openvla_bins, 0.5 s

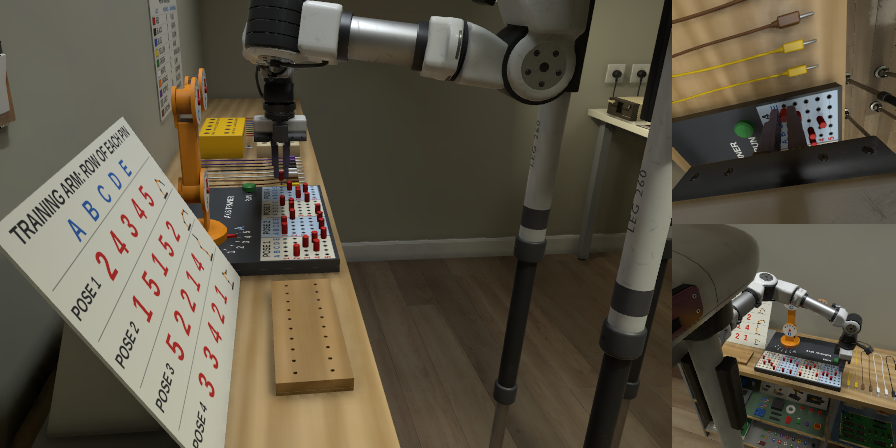R -121 -115 1265, -1 93 38, 99 -3 11, 10. Camera 430, 1 -93 -37

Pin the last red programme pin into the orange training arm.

128 137 132 128 128 128 0
